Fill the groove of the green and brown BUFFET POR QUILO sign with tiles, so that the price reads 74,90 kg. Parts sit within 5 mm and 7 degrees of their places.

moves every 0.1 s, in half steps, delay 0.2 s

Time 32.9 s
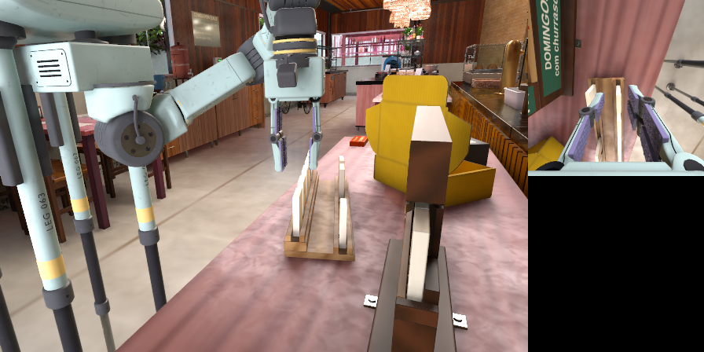C517 R516534386501600500402501521038e501494473

R501528512
hold
hold
hold
R501512498
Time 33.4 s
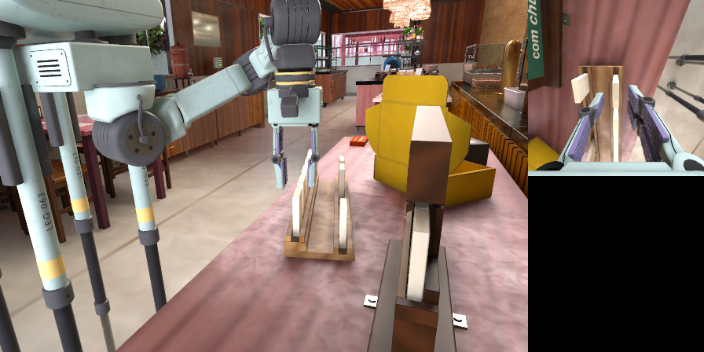C517 R516543394500600500402500519038e498500481

R501526498
R500542500
R500550500
R500546500
R500532500
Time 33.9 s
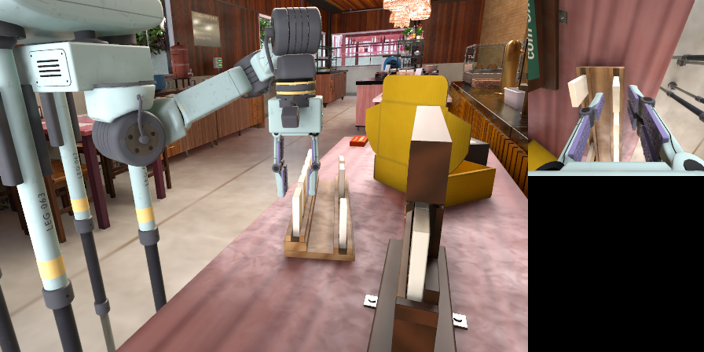C517 R516549394500600501402500519038e499502481

R500516500
hold
hold
R500500500499500502462
hold
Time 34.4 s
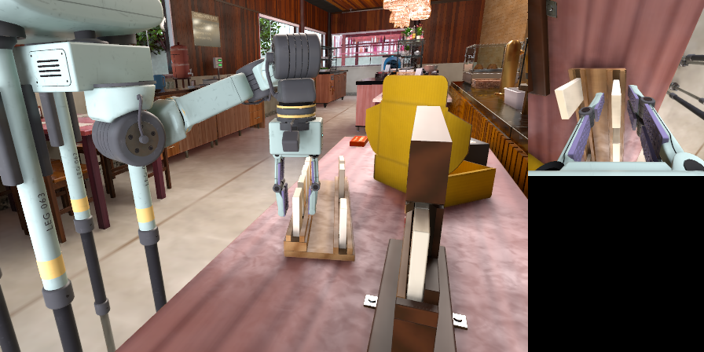C517 R516556394500600500402500519038e500506482

hold
hold
hold
hold
hold
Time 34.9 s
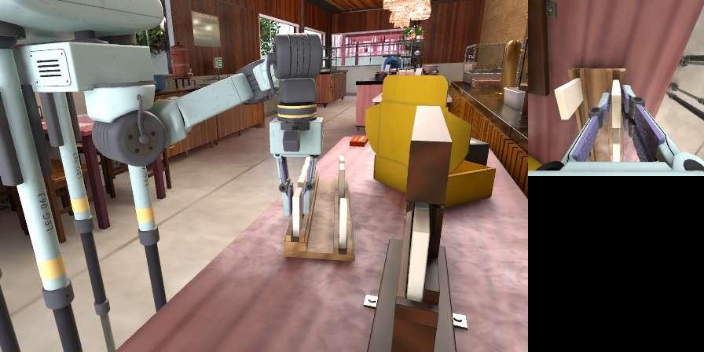C517 R516556394499600500402499519014e500506482

hold
hold
hold
R500496500
R500486500
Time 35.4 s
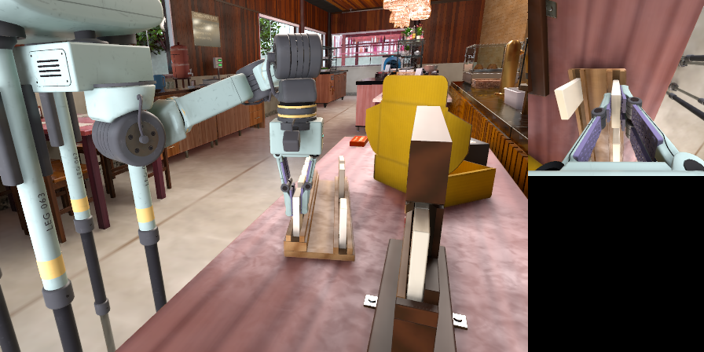C517 R516556394499600500402499519011e500506482

R500470500
R500444491
R500426478
R498426448500504500500e521448448
R498440421500506500500
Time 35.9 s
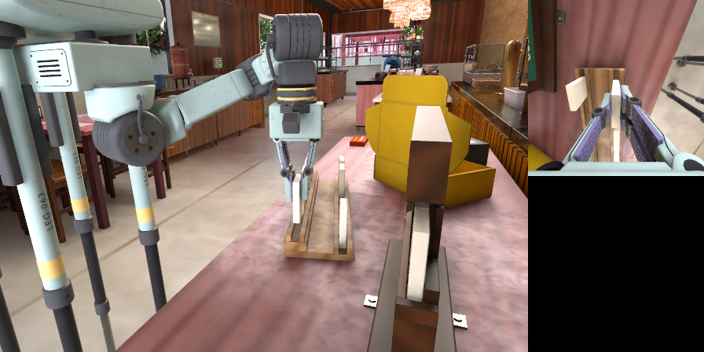C517 R516547392500600500402500519011e499503481

R499456402500508500500
R499468393498508499500
R499478393498508499500
R498482390498508499500
R499486393498506499500e520478399
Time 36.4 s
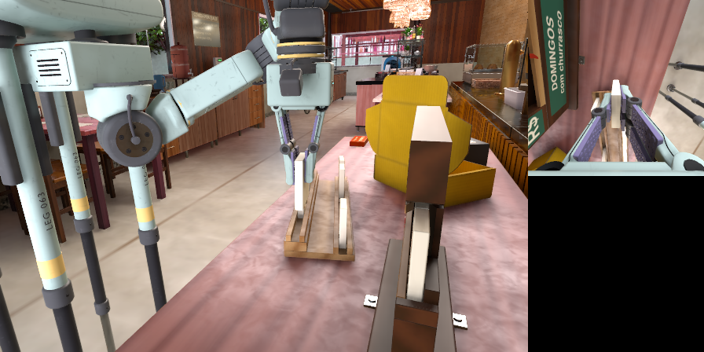C517 R516534369499600500403499526011e508491460

R500488391498506499500
R500490391498508499500
R502490390498508499500
R505490393499506497500
R508492393499508497500e492498394
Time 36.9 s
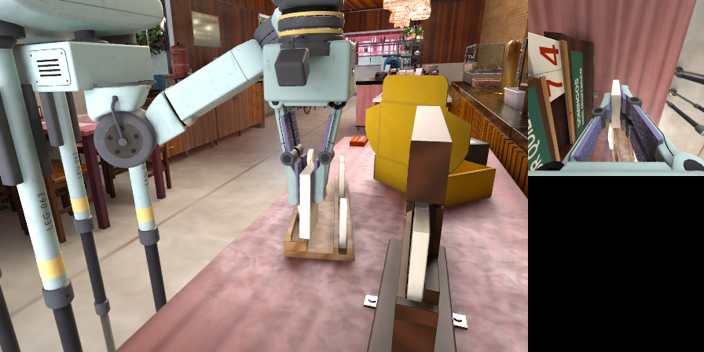C517 R515530339499600500405499532011e514487430

R516494394498508499500e486504396
R526496397498506499500e482512396
R539502406498506499500e478518398
R550504424
R547506454499502497500
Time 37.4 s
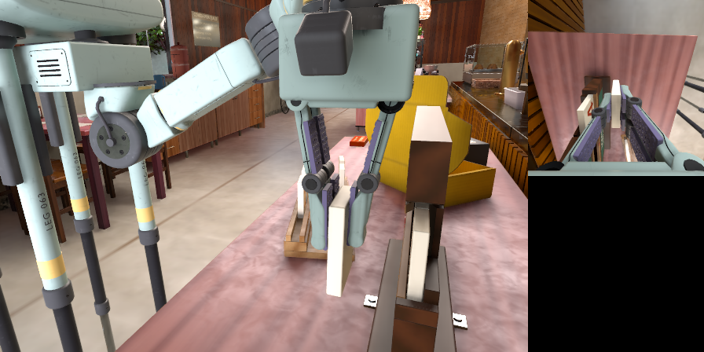C517 R519527310499600500408499538011e511488400

R536506475
R522506491
hold
hold
hold
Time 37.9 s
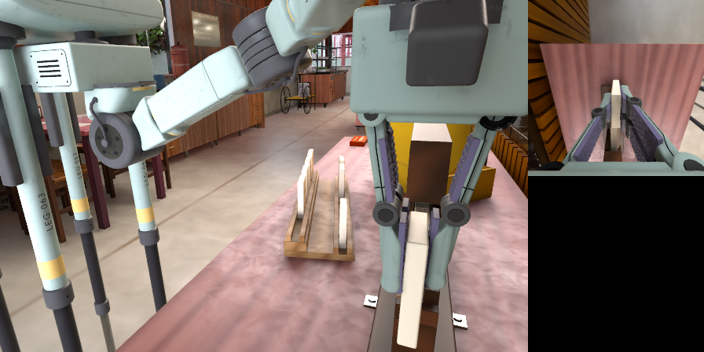C517 R528528301500600500408500540011e507492385

hold
hold
R504502511
R510504520
R513504528
R515502534
